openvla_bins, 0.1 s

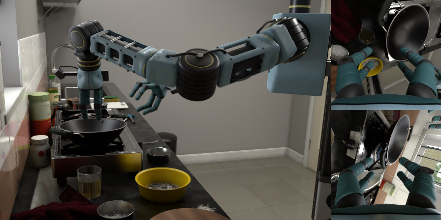R -96 -25 1303, -70 61 -36, -32 -73 -61, 54, tips 19 -35 131, 19 35 131, -19 35 131, -19 -35 131. L -207 -6 1021, -5 83 56, -10 -56 82, 57, tips 19 37 131, 19 -37 131, -19 -36 131, -19 37 131. Camera 493, 2 -97 -22

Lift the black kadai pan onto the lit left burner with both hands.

122 134 124 127 128 129 125 128 128 128 128 128 128 128 128 128 128 128 128 127 134 132 128 128 128 133 128 128 128 128 128 128 128 128 128 128 128 128
